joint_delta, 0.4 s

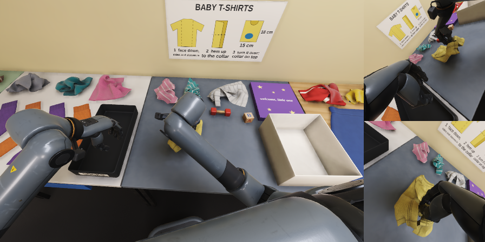R joints 8 13 -34 123 -4 -111 58, 443 -112 133, -25 10 -96, 89 -37 -27, 0, tips 16 44 121, 25 58 124, 6 57 123, -13 54 121. L joints 5 51 -19 142 48 -76 12, 439 146 201, 0 -1 -100, -74 67 0, 36, tips 16 -20 124, 26 -72 125, 6 -73 125, -15 -73 121. Torso joints 696. Base. Head -14 53. Camera 123 -18 663, 59 -15 -79, -25 -97 0

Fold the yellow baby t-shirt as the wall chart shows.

R577514567428629476484500t505522488i499483493m500493497r500500500 L501500500500500499501501t500500500i500501500m500501500r500500500 B500500500
